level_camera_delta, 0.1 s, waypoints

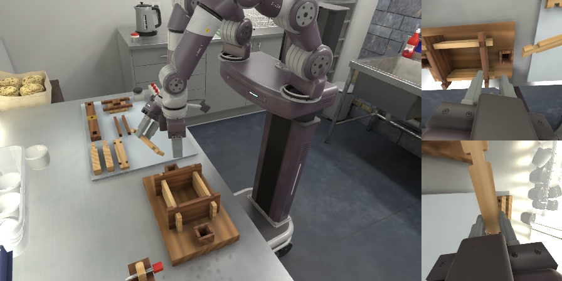R -227 560 802, -51 73 -46, -57 -69 -45, 31. L -84 496 644, 1 100 0, -18 0 98, 36. Base. Camera 673, 2 58 81, 100 -4 0

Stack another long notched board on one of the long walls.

R530476471474487529469 L490476523500535500500 B500500500
